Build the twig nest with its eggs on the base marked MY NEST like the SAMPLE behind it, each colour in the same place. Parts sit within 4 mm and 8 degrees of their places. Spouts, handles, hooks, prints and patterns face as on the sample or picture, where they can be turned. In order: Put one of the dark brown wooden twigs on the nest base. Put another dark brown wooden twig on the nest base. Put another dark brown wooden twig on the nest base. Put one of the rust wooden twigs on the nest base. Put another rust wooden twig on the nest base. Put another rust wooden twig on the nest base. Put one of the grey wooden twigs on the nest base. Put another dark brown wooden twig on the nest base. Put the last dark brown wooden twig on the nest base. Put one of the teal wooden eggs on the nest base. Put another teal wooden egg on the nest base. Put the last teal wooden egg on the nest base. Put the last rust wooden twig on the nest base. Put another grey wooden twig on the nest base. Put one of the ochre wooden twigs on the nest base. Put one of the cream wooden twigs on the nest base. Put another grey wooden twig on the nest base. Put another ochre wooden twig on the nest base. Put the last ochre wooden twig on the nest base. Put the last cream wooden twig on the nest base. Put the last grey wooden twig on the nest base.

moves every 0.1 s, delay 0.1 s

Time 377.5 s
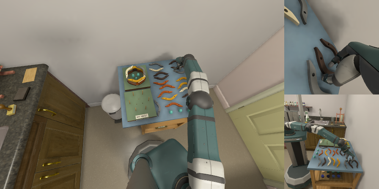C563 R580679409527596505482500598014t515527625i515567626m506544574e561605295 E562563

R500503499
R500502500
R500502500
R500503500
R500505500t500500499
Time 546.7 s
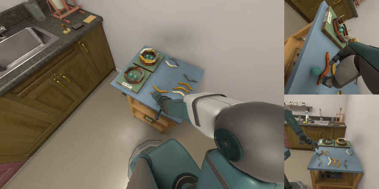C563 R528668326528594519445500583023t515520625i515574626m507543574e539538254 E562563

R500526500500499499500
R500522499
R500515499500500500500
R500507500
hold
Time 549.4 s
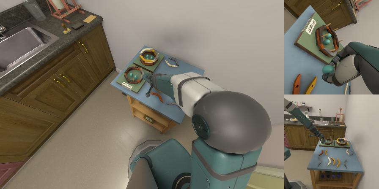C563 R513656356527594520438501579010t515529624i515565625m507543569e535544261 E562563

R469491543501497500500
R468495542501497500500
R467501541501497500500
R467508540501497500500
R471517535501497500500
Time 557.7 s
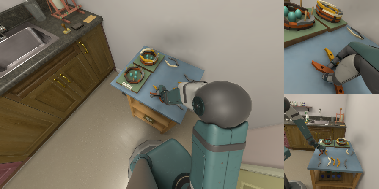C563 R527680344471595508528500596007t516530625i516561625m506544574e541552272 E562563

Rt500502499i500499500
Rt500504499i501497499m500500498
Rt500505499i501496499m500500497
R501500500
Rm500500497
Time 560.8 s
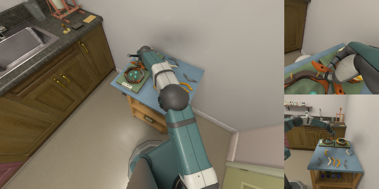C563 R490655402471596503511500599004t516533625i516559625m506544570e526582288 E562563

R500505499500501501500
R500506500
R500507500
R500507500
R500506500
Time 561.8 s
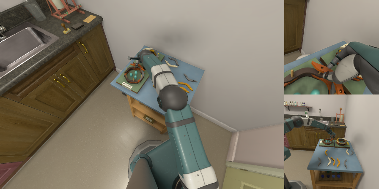C563 R489660401470595504513500599004t515533625i516559625m506544570e526584289 E562563

R501506500
R501513500
R500515500
R500512500t501504499
R500507499
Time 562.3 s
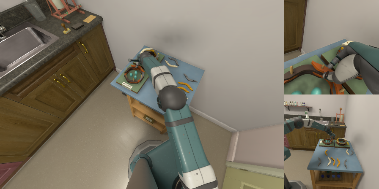C563 R489665402470595504513500599004t515533625i516559625m506544570e526586290 E562563

hold
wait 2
Rt501502500i500499500
Rt500499500i500499500
Rt500498500i500502500
Rt500496500i500504500
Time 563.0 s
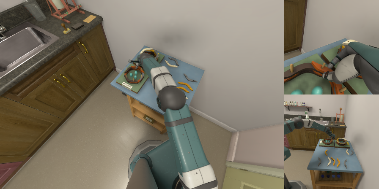C563 R489667401470595504513500599005t516532625i516560626m506544570e526587290 E562563

Rt500493500i500508500m500500501
Rt499495500i499507500m500500502
Ri499504500
Rm500500502
Rm500500502
hold
R500497500m500500502
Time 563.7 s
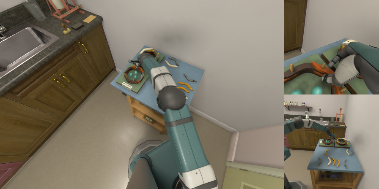C563 R489667401470595504513500599015t515526625i515567626m506544572e526587290 E562563

R500491500
R504482498499498498500
R511474495497494493500
R521474489494487487500
R531481483491479480500
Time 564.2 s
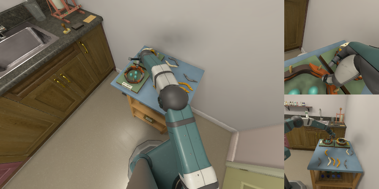C563 R492660400474597501509501600015t515526625i515567626m506544574e527583289 E562563

R538489478488473477500
R539494475486470478500
R539498473485469480500
R538500471484467483500
R537502469483466485500
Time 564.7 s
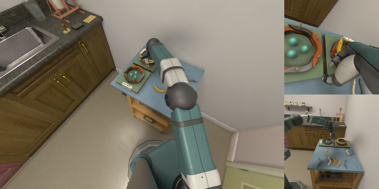C563 R512654388517596479466526590015t515526625i515567626m506544574e532579289 E562563

R536504468482465488500
R535505467482465491500
R534506465482465494500
R533506463481464497500
R532506463481464500500
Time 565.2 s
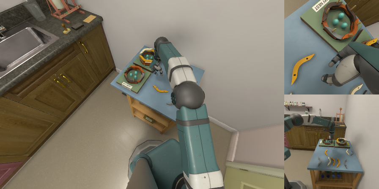C563 R532655370552581474430558541015t515526625i515567626m506544574e537578288 E562563

R531507462481465503500
R529507461480465505500
R528508460480466508500
R527509460480467511500
R526509459480468514500
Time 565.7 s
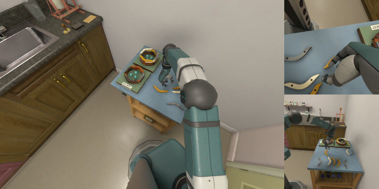C563 R549659350560578486422555470015t515526625i515567626m506544574e543572286 E562563

R525509459481470517500
R523511460482472519500
R521513463483476520500
R515513471486482517500
R509512481491489512500
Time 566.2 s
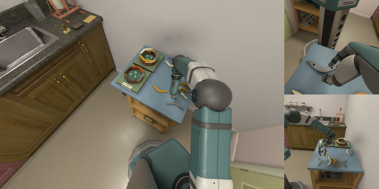C563 R562664329540591486442513420015t515526625i515567626m506544574e551570285 E562563

R504508490496494506500
hold
hold
hold
R499505500499500500500
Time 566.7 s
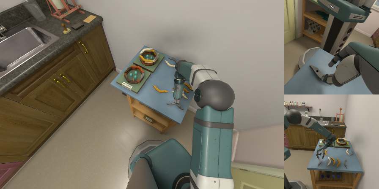C563 R564668324530594483450500413015t515526625i515567626m506544574e553571286 E562563

R499511500
R499517500
R499521499
R499519500
R500513500
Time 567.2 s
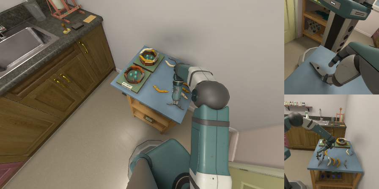C563 R563675324531593482450499413015t515526625i515567626m506544574e553575288 E562563

R500506500
hold
hold
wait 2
R500501500
R500503500
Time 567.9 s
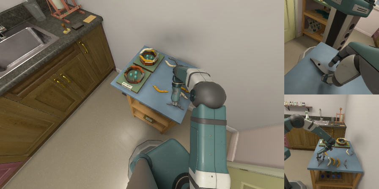C563 R563678324531593482450500413015t515526625i515567626m506544574e553578289 E562563

R500503500
R500503500
R500503499
R500503499
R500502500
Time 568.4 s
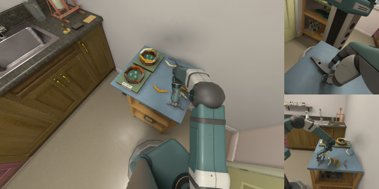C563 R563680324531593482450500413015t515526625i515567626m506544574e553579289 E562563

R500503500
R501504500500500500500t500501499
R500500500
hold
hold
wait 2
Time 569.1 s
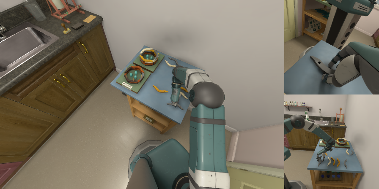C563 R563680324531593482450500413014t515527624i515567626m506544574e553579289 E562563

hold
R501500499t499507501i500494500
Rt499509501
Rt500504500i501494500
Rt500502499
Rt500504499i501495499m500500499
Rt500505499m500500497
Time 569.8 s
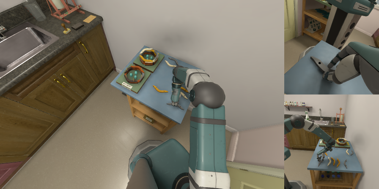C563 R563680324531593482450500413006t515532625i516562626m506544574e553579289 E562563

hold
R500500500m500500497
R500498500
R500493500m500500498
R498486502501501498500
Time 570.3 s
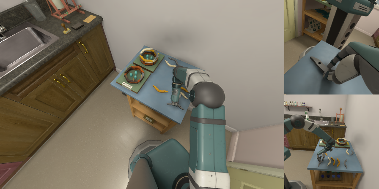C563 R563680324531593482450500413004t515533625i516560626m506544571e553579289 E562563

R493477508506506493500
R487472517511512487500
R480472525515520482500
R475477530519525480500
R472481532522529482500
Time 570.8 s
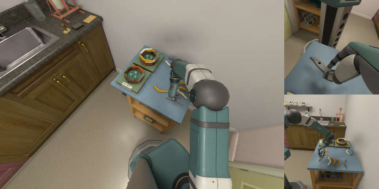C563 R558668331545589489438522425004t515533625i516560626m506544569e548570285 E562563

R472482532522531485500
R472484532522532489500
R471486532522533493500
R470486531522534496500
R469486530522535499500
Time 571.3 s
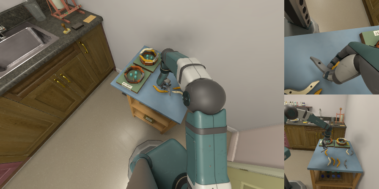C563 R543658348561578490421560484004t515533625i516560626m506544569e540564281 E562563

R469488528522534503500
R468488527521534506500
R466489526520534509500
R465490525520534513500
R464492522519533516500
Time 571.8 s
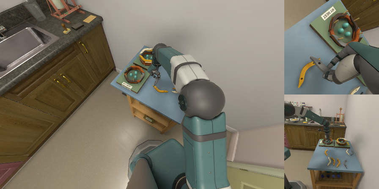C563 R525652364547587485432547556004t515533625i516560626m506544569e536559277 E562563

R464494520518531518500
R466498518516527520500
R470502514513523519500
R480506509509515514500
R488507504505508508500
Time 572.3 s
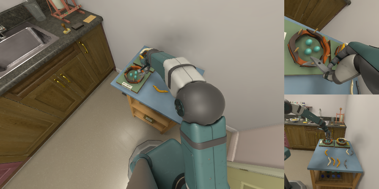C563 R505650375511599497465507593004t515533625i516560626m506544569e532556274 E562563

R495505501
R499502500501501501500
hold
hold
R501505500
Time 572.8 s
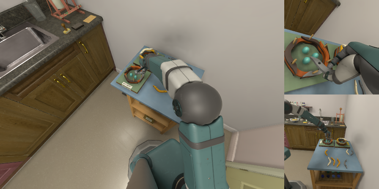C563 R502652376503600501472500596004t515533625i516560626m506544569e531556274 E562563

R501511501500501501500
R501513501
R501511500500501501500
R503508500
R505508501500501500500
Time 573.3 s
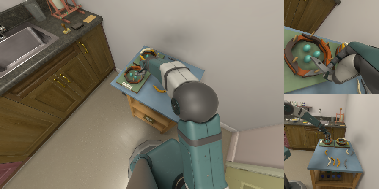C563 R502657376502600501473500596004t515533625i516560626m506544569e531558276 E562563

R504508501
R502507501
R501504500t502504499i500497499
hold
hold
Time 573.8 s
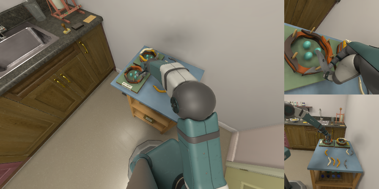C563 R504660377502600501474500597004t515533625i516560626m506544569e531560277 E562563

R500499500
R500494500
R499488499
R493485494500498500500
R485486489500496499500
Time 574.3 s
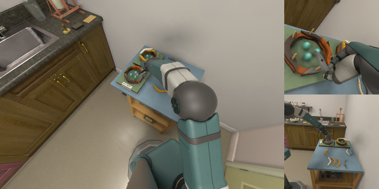C563 R504658377502600501474500597004t517533625i516560625m506544569e531559276 E562563

R478491485500495499500
R475498483500495499500
R479501486500495500500t499504499
R486503490500497500500
R493502494500498500500
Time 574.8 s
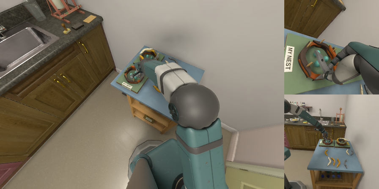C563 R494654370503600501466500594004t517533625i516560625m506544569e528555272 E562563

hold
R499500499
hold
hold
R499502500500498499500
R499505500501496497500
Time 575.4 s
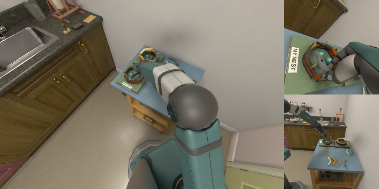C563 R492655368503600501464500593004t516533624i516561625m506544569e527555271 E562563

R499507500
R500506500
R500506500500500500500
R500507500
R500507500
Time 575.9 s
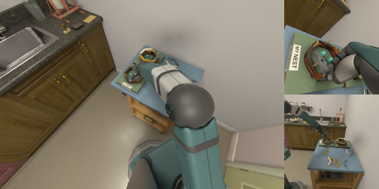C563 R491658368506600502461500592004t516533624i516561625m506544569e526556273 E562563

R500506500
hold
hold
hold
R500500499
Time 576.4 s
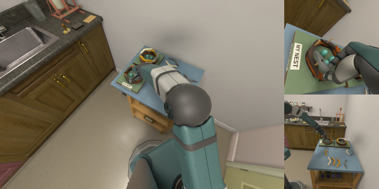C563 R491661368506600502461500592004t515533624i516561625m506544569e526557273 E562563

R500501499
R500506500
R500512500
R500514500
R500512499
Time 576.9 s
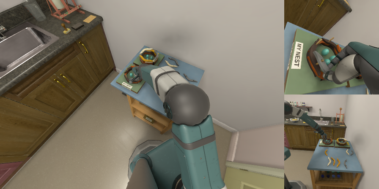C563 R491663368506600502461500592004t515533624i516561625m506544569e526559274 E562563

R500507499
R500502500
hold
hold
Rt500502500i500498500
